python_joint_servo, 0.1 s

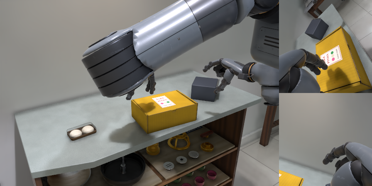R joints -6 29 -69 119 -69 -59 99, 376 43 181, 58 31 -76, 81 -7 59, 54, tips 16 -2 124, 28 94 125, 6 43 75, -13 40 67. L joints -19 69 -2 129 74 -55 -41, 423 316 154, 13 15 -98, -43 90 8, 90, tips 17 7 124, 28 -99 125, 6 -100 125, -13 -40 67. Torso joints 810. Base. Camera -350 587 522, 86 -30 -41, -34 -94 -2
right.servo_j([-0.105, 0.511, -1.208, 2.070, -1.202, -1.024, 1.735])
right.gripper.move(0.054)
right.move_thumb(0.016, -0.002, 0.124)
right.move_index(0.028, 0.094, 0.125)
right.move_middle(0.006, 0.043, 0.075)
right.move_ring(-0.013, 0.040, 0.067)
left.servo_j([-0.326, 1.199, -0.033, 2.260, 1.291, -0.964, -0.715])
left.gripper.move(0.090)
left.move_thumb(0.017, 0.007, 0.124)
left.move_index(0.028, -0.099, 0.125)
left.move_middle(0.006, -0.100, 0.125)
left.move_ring(-0.013, -0.040, 0.067)
torso.move(0.810)
base.move(0.000, 0.000, 0.000)

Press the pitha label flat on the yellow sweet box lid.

right.servo_j([-0.106, 0.512, -1.208, 2.070, -1.203, -1.024, 1.736])
right.move_thumb(0.017, -0.002, 0.124)
right.move_index(0.027, 0.094, 0.125)
right.move_ring(-0.013, 0.040, 0.066)
left.servo_j([-0.412, 1.230, 0.130, 2.192, 1.458, -0.999, -0.865])
left.move_thumb(0.017, 0.006, 0.124)
left.move_index(0.029, -0.099, 0.125)
